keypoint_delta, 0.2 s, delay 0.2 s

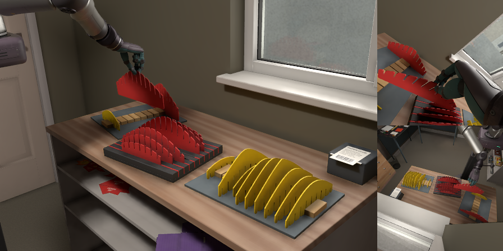R -217 361 1507, 15 98 12, 75 -20 64, 0, tips 15 39 124, 24 52 126, 7 53 125, -10 42 56, -22 42 51. Base. Camera 632, -1 37 93, 100 4 0

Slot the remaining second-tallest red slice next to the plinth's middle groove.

R548476390491501497489502500t501514495i498492497m499493497r500500500l501499501 B500500500
